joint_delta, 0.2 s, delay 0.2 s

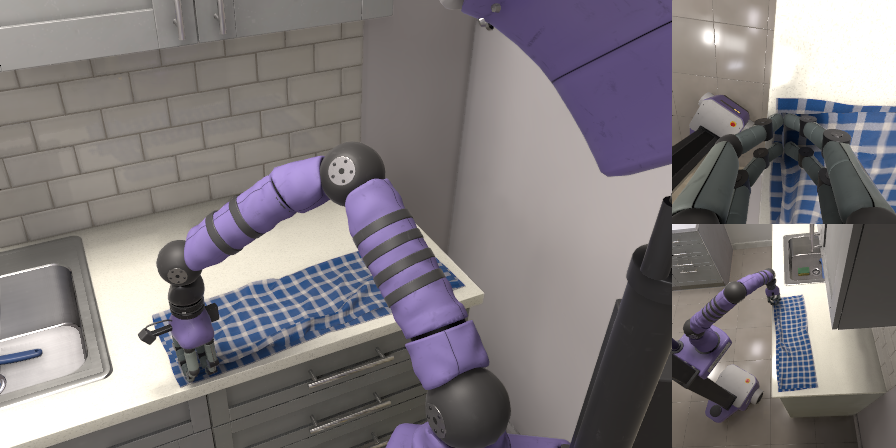R joints 56 49 49 99 -45 54 61, 530 -202 932, 0 0 -100, 64 -77 0, 0, tips 19 -8 148, 18 7 148, -18 7 149, -18 -9 148. Torso joints 583. Camera 168 629 1860, 10 -82 -57, -99 -12 0

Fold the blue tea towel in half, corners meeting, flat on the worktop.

R504486520484517532509500t500519491i500475487m500473486r500527486
